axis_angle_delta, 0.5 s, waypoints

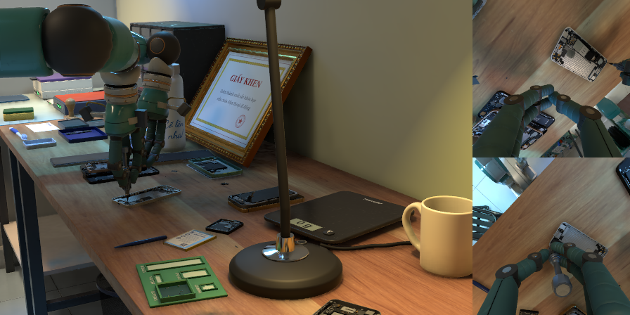R 499 -113 62, 0 10 -100, 64 76 8, 3, tips 0 -10 145, 12 8 146, -12 12 145. L 581 20 56, -28 -12 -95, -70 -65 29, 0, tips 0 4 145, 12 -4 146, -12 -5 146. Base. Camera 172 -1256 391, 43 87 -25, 90 -45 -2

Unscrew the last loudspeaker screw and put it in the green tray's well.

right position: 0.0 0.0 0.2; rotation: -0.54 0.84 0.04 0.1; gripper: 0.0; thumb: 0.0 1.4 -0.6; index: 0.0 -0.5 -0.2; middle: 0.0 -1.7 -0.7
left position: 0.0 0.0 0.0; thumb: 0.0 -0.2 -0.1; index: 0.0 0.1 -0.1; middle: 0.0 0.1 0.0
base: 0.0 0.0 0.0
